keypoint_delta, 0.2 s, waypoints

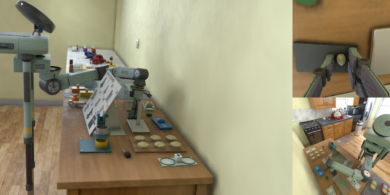R -16 640 1867, -9 99 -13, 13 -12 -98, 25. Base. Camera 669, 2 27 96, 100 -9 0

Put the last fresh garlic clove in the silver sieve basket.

R500500500502498487498501513 B500500500
